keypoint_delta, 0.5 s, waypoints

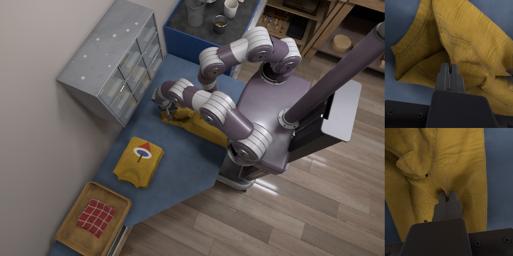R 60 1155 496, -18 98 2, 35 5 93, 3. L -104 1132 504, 25 96 11, 97 -26 4, 3. Base. Camera 1957, 0 94 33, 100 0 0

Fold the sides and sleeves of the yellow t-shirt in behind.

R500505496498499498501499507 L495503500510498493502501493 B500500500
